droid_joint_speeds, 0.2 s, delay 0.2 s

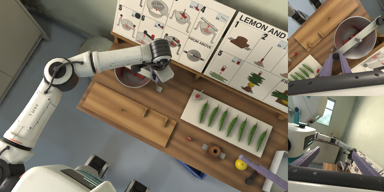R joints 23 55 29 107 -36 91 -43, 330 -268 1265, 9 99 -7, 98 -8 16, 128. L joints 89 8 -90 56 -91 89 -159, 573 52 920, 0 0 -100, 46 89 0, 25. Torso joints 364. Base. Camera 283 -59 1915, 19 11 -97, 51 -86 0

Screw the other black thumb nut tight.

[0.00, 0.00, -0.01, 0.01, 0.00, -0.01, 0.00, 0.00, 0.00, 0.01, 0.00, 0.00, 0.00, 0.00, 0.00, 0.69, 0.000, 0.000, 0.000, 0.00]
